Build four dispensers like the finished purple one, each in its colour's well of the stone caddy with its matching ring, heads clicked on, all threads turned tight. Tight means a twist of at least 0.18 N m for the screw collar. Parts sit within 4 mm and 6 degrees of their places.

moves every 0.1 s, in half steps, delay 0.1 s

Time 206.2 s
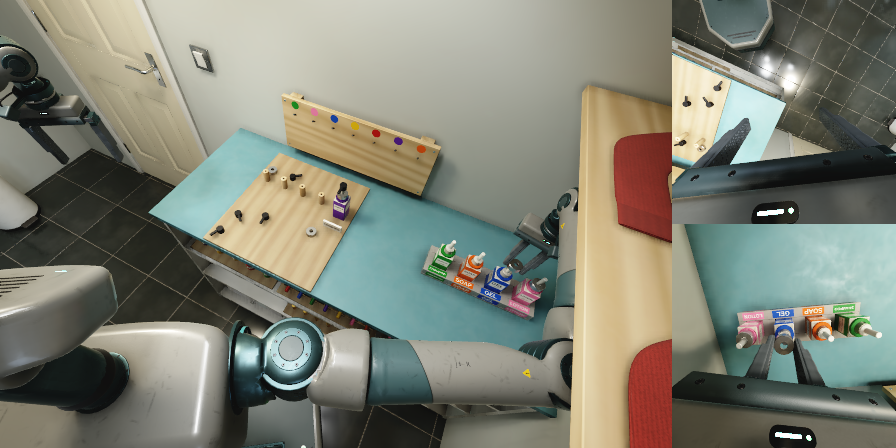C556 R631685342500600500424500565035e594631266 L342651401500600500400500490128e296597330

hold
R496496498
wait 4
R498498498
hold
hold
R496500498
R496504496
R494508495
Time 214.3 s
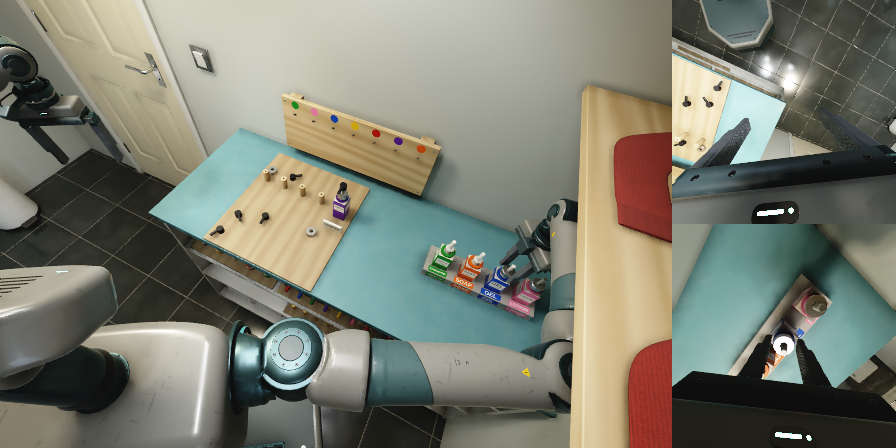C556 R631694341500600499526499403046e594631265 L342651401500600500400500490128e296597330

R498496498502348500500
R498496498502348500500e500504500
R498496498500348500500
R498498498500348500500
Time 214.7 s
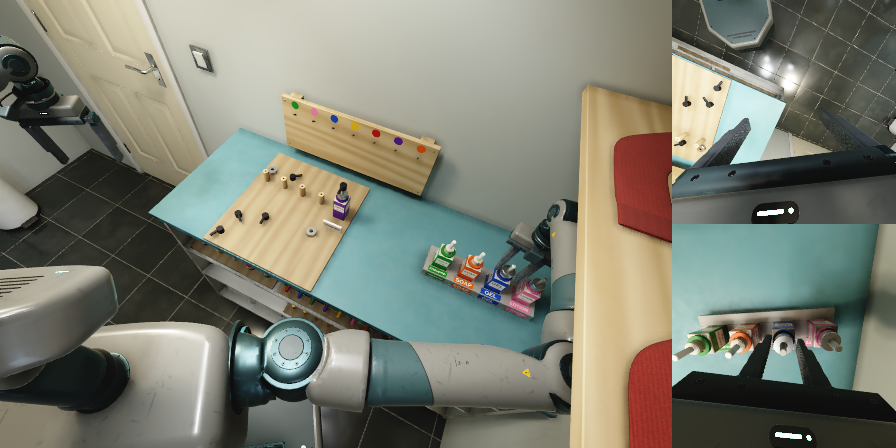C556 R631694341500600500584500446046e594631265 L342651401500600500400500490128e296597330

R498498498500348500500e501504506
R498498498500348500500
R498496498500348500500
R498498498500348500500
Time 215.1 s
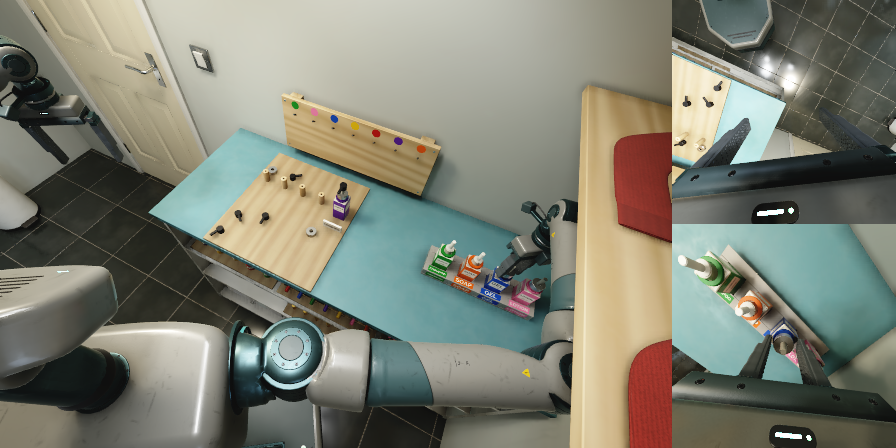C556 R631694341500600500596500527046e594632265 L342651401500600500400500490128e296597330

R498498498500348500500e500502502
R498498498500348500500
R498496498500348500500
R498496498500348500500e501502506
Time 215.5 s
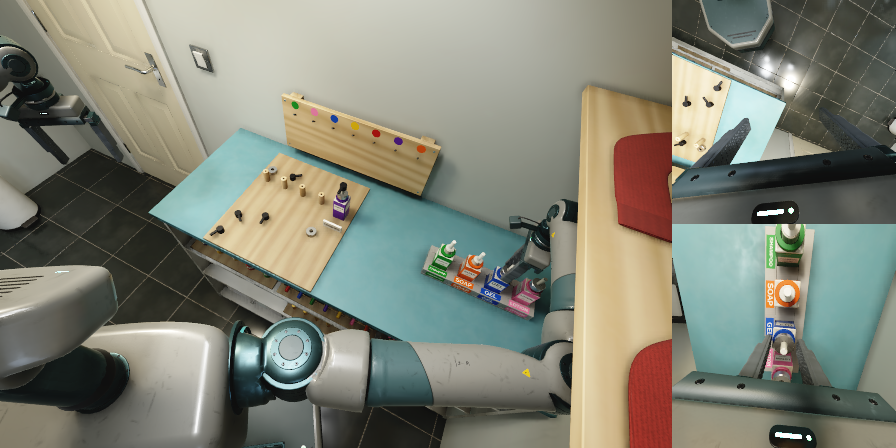C556 R631694341500600500544500590046e594632265 L342651401500600500400500490128e296597330

R498496498500348500500
R498498498500356500500
R498498498500396500500
R498498498500440500500
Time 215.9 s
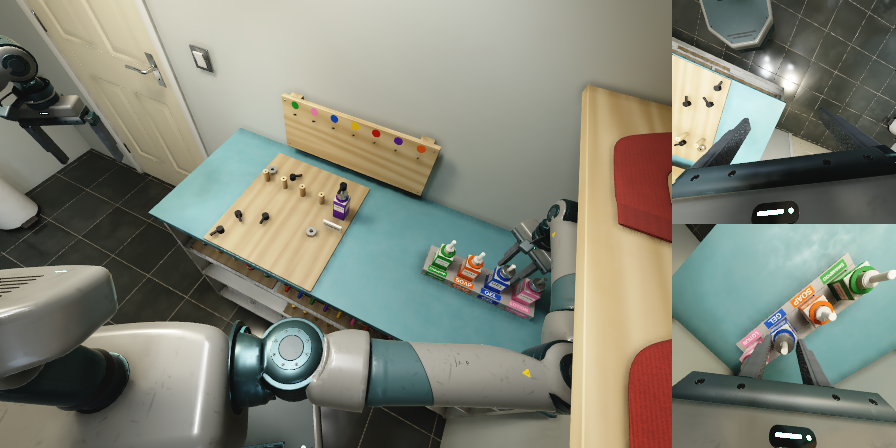C556 R631694341500600500462500593046e594631265 L342651401500600500400500490128e296597330

hold
hold
hold
hold
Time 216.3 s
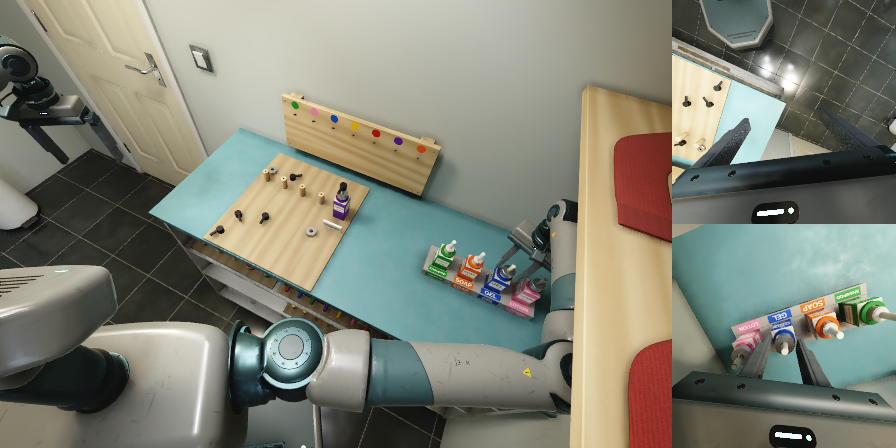C556 R631694341500600500440500580046e594631265 L342651401500600500400500490128e296597330

R498496498500504500484
R498498498500516500500e501508506
R498498498500554500500
R498498498500596500500
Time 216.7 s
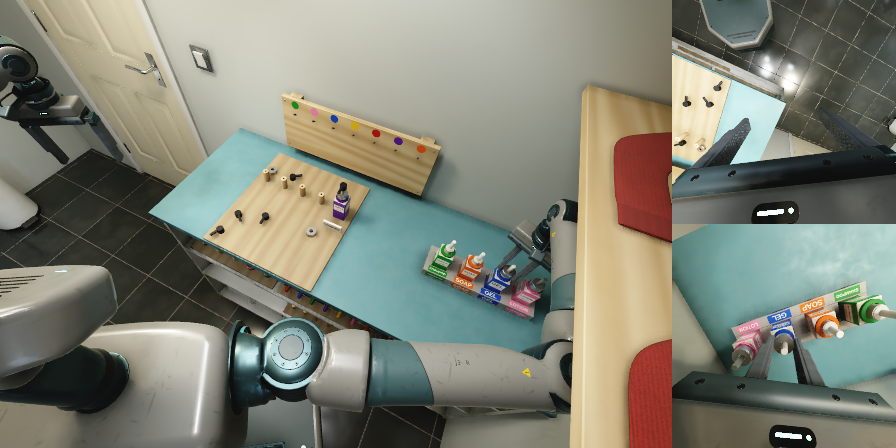C556 R631694342500600500448500585035e594632265 L342651401500600500400500490128e296597330

R496498498500628500500
R496498498500642500493e500500502
R498498498500648500500
R498498498500650500500e500506502
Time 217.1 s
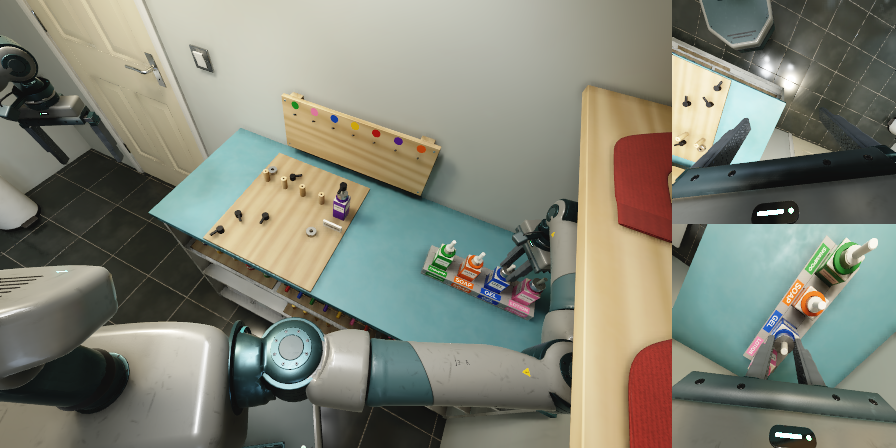C556 R631695341500600499518501598035e594632265 L342651401500600500400500490128e296597330

R498498498500652500504
R498498498500652498500
R498498498500652498500e500504500
R498498498500650498500
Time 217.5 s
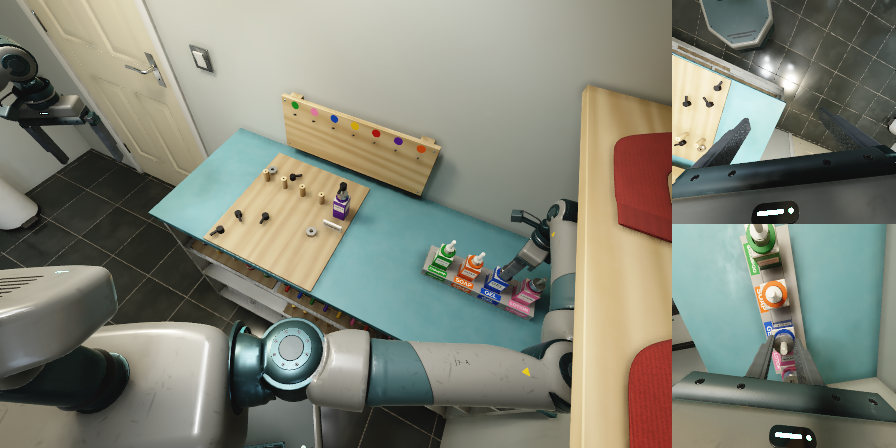C556 R631695341500600499580501561035e594632265 L342651401500600500400500490128e296597330

R498498498500650498500
R498498498500650498500
R500498498500652498500e500504500
R500498498500652498500
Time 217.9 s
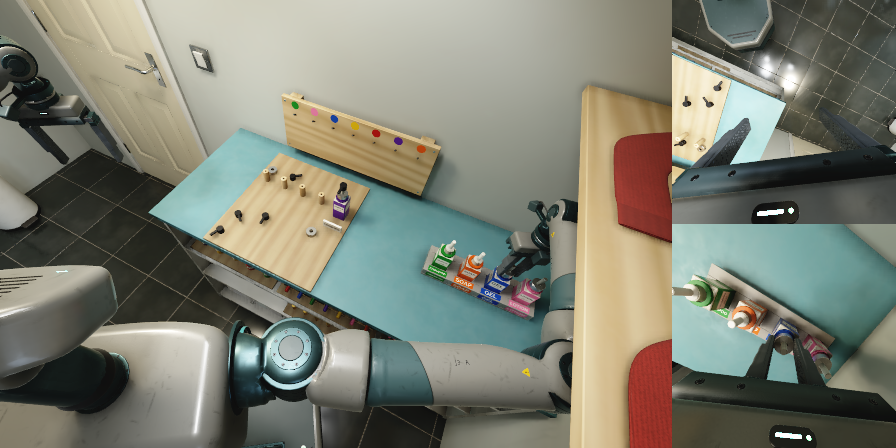C556 R631695341500600499598500482035e594632265 L342651401500600500400500490128e296597330

R500498498500652498500
R500498498500650498500
R498498498500650498500
R498498498500650498500e500502500
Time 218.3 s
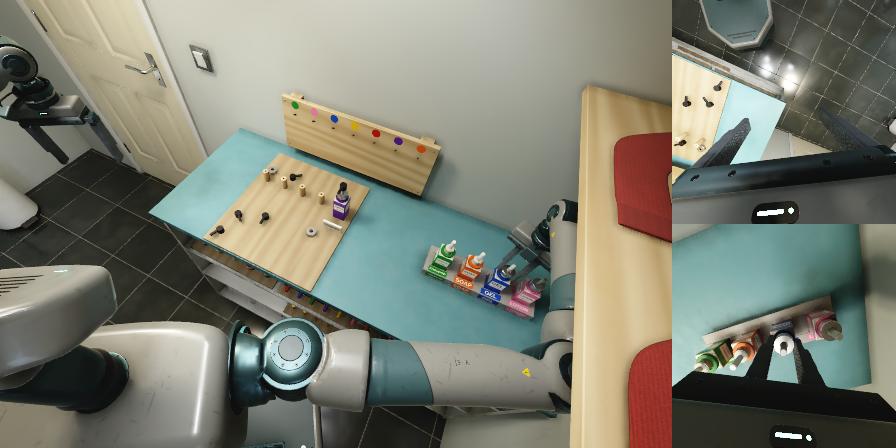C556 R631695342499600500552500415035e594632265 L342651401500600500400500490128e296597330

R498498496500652498500
R500498496500652500500
R500498496500652500500e501502506
R500498498500652500500
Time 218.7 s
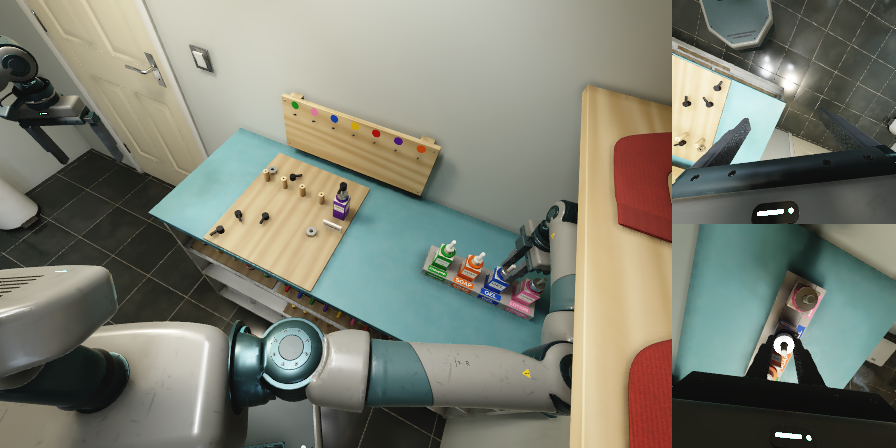C556 R631695341500600500471500404035e594632264 L342651401500600500400500490128e296597330

R498498498498650500500
R498498498498650500500e501502508
R498498498498650500500
R498498498500644500500
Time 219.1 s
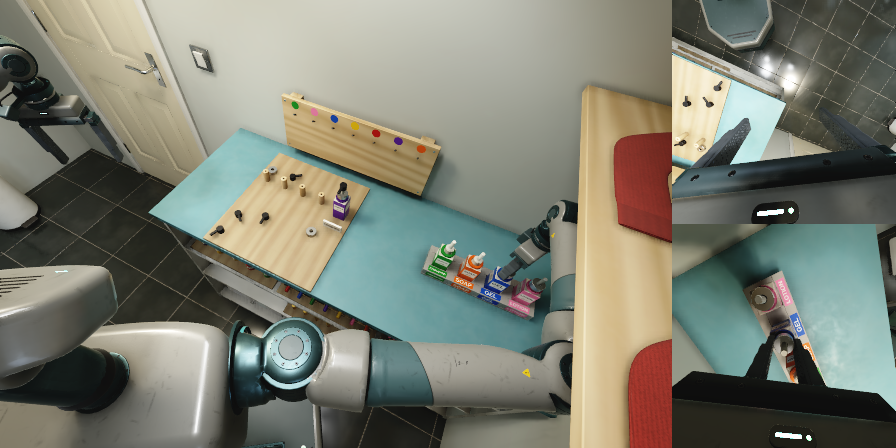C556 R631695342500600500406500467035e594632265 L342651401500600500400500490128e296597330

R498498498500606500500
hold
hold
hold
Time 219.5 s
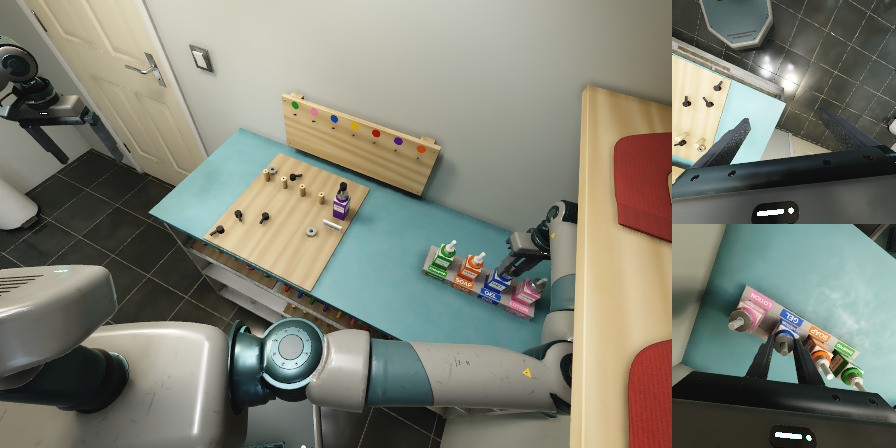C556 R631695342500600500401500512035e594631265 L342651401500600500400500490128e296597330

hold
hold
R498498496500498500511
R498498496500490500500
R498498498500452500500e500508502
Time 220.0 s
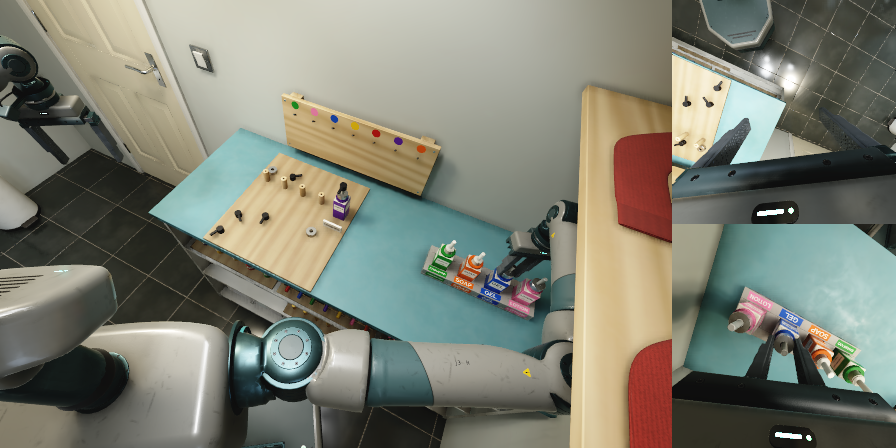C556 R631695341500600500401500512046e594631265 L342651401500600500400500490128e296597330

R496496498500410500500
R496496500500376500500
R498496498500360500500
R498496498500352500500e500504502
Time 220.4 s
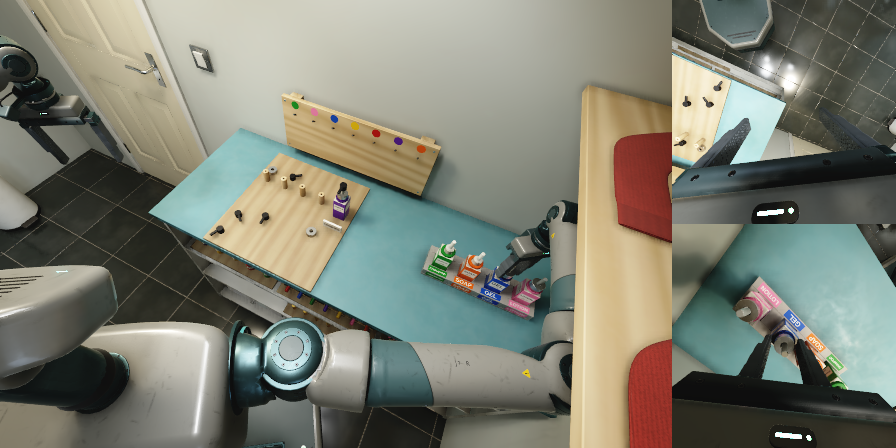C556 R631695341500600500407500464046e594632265 L342651401500600500400500490128e296597330

R498498498500350500500
R498498498500348500500
R498498498500348500500
R498496498500348500500e500502502
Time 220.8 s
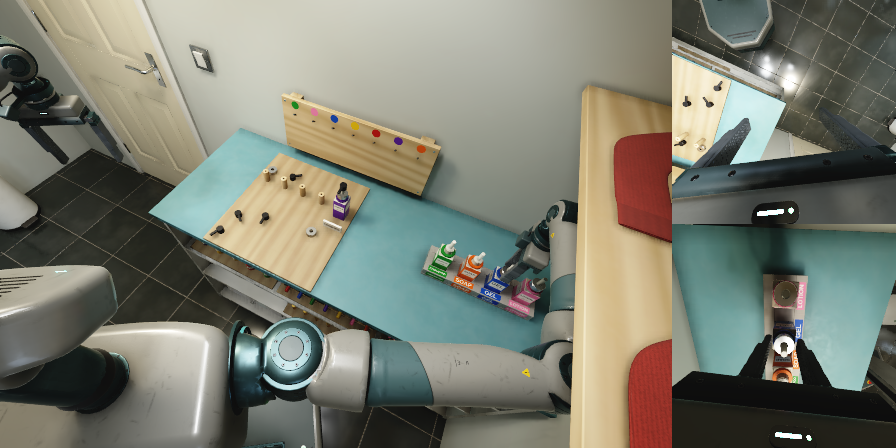C556 R631695341500600500454499411046e594632265 L342651401500600500400500490128e296597330

R498496498502348500500
R498496498502348500500
R498498498500348500500
R498498498500348500500e500504502
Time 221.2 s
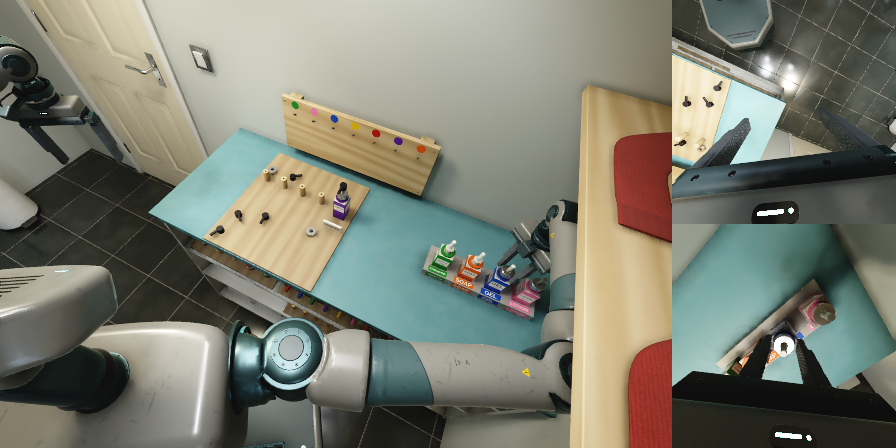C556 R631695341500600500545500411046e594631265 L342651401500600500400500490128e296597330

R498498498500348500500
R498496498500348500500
R498496498500348500500
R498496498500348500500e500506500
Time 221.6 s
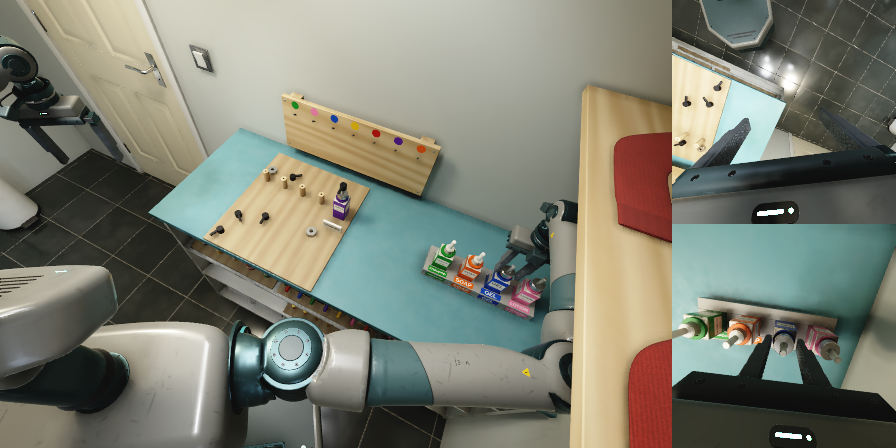C556 R631695341500600499597500475046e594631265 L342651401500600500400500490128e296597330

R498498498500348500500
R498498498500348500500
R498498498500348502500
R498496498500348502500
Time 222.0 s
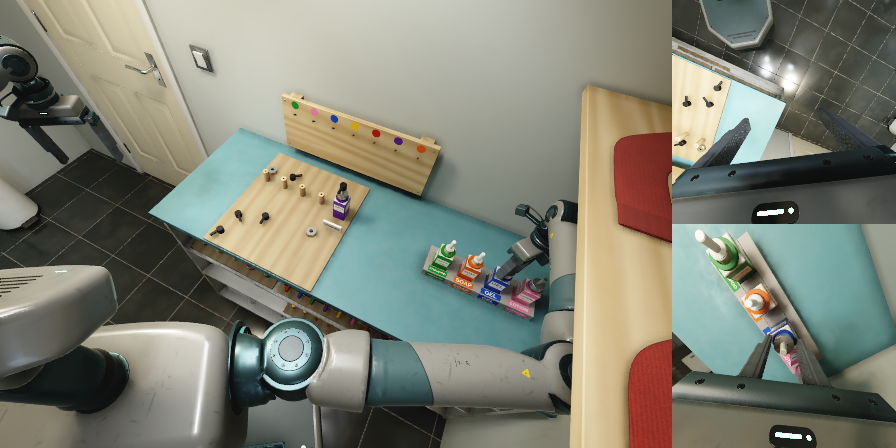C556 R631695341500600500583500556046e594632265 L342651401500600500400500490128e296597330

R498496498500348500500e502506504
R498496498500348500500
R498498498500348500500
R498498498500350500500
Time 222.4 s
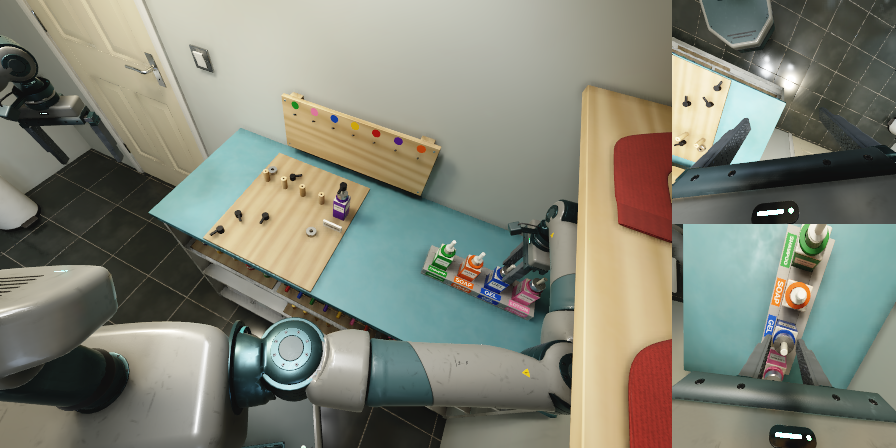C556 R631695341500600500524500597046e594632265 L342651401500600500400500490128e296597330

R498498498500356500500
R498496498500396500500
R498496498500440500500
hold
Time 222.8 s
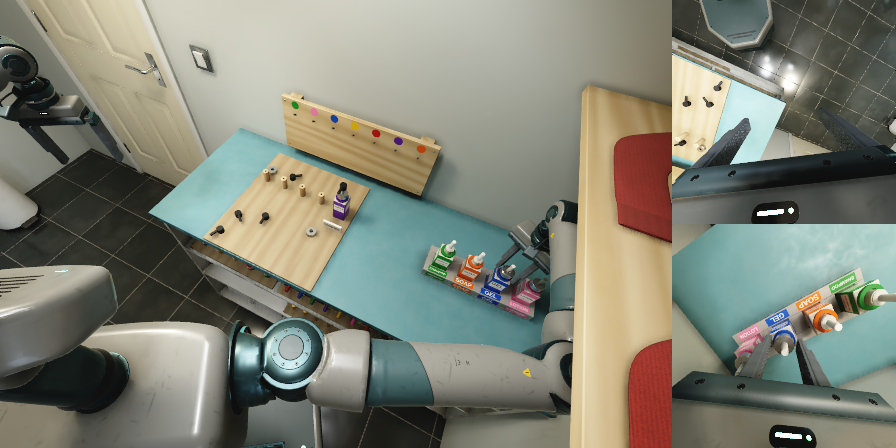C556 R631695341500600500449500586046e594631265 L342651401500600500400500490128e296597330

hold
hold
hold
R498498498500504500484e500508502
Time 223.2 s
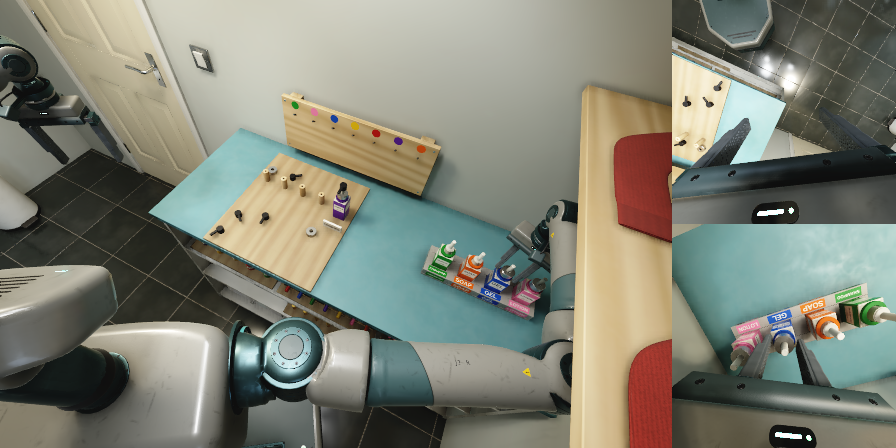C556 R631695341500600500440500580046e594631265 L342651401500600500400500490128e296597330

R498498498500514500500
R498498498500554500500
R498498498500596500500
R498498498500626500500e500502502
